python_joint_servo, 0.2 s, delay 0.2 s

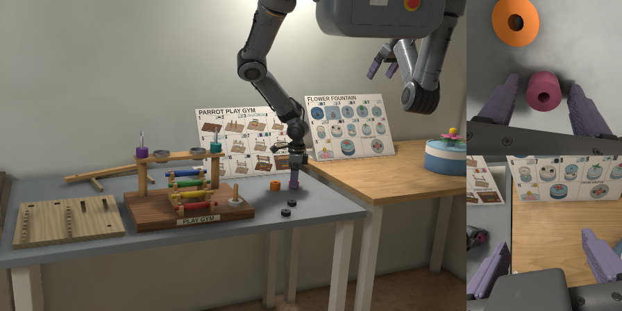R joints -6 -8 6 139 22 -107 -48, 408 -257 435, 47 17 -87, 34 -94 0, 94. L joints 40 13 -97 59 -46 -31 16, 357 80 23, 1 0 -100, 94 -34 1, 64. Torso joints 739. Base. Camera -1279 653 615, 94 -19 -28, -19 -98 3
right.servo_j([-0.104, -0.143, 0.105, 2.431, 0.385, -1.865, -0.845])
right.gripper.move(0.094)
left.servo_j([0.705, 0.226, -1.687, 1.026, -0.802, -0.541, 0.284])
left.gripper.move(0.064)
torso.move(0.739)
base.move(0.000, 0.000, 0.000)

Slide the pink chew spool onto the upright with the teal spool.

left.servo_j([0.705, 0.227, -1.687, 1.028, -0.802, -0.541, 0.284])
left.gripper.move(0.026)
